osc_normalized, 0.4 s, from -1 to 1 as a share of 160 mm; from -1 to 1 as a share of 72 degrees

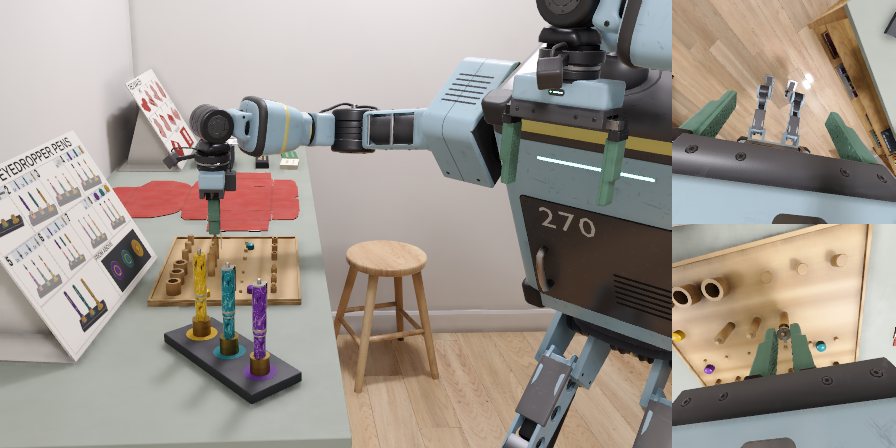R 334 -685 78, 1 0 -100, -63 -77 -1, 17. L 363 41 326, 0 0 -100, 0 -100 0, 110. Base. Camera 1083 393 526, -68 -66 -32, -71 71 2

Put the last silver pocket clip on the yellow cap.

[0.101, 0.125, 0.396, -0.004, 0.003, 0.034, 0.76, 0.000, 0.000, 0.000, 0.000, 0.000, 0.000, -1.00, 0.000, 0.000, 0.000]
